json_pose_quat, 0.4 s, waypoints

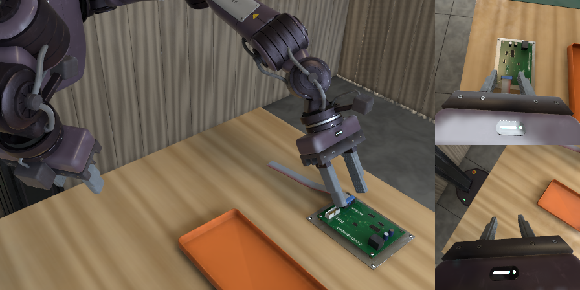R 561 -204 159, -20 41 -89, 91 42 -1, 46. L 808 149 38, 57 -11 -81, -19 -98 0, 46. Camera 1022 -454 570, -52 62 -58, 76 65 0
{"right": {"position": [0.561, -0.204, 0.159], "rotation": [0.198, -0.524, -0.819, -0.122], "gripper": 0.046}, "left": {"position": [0.808, 0.149, 0.038], "rotation": [0.030, 0.947, -0.093, 0.306], "gripper": 0.046}}

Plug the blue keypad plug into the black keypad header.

{"right": {"position": [0.560, -0.204, 0.159], "rotation": [0.197, -0.524, -0.819, -0.122]}, "left": {"position": [0.795, 0.152, 0.081], "rotation": [0.029, 0.945, -0.093, 0.313]}}
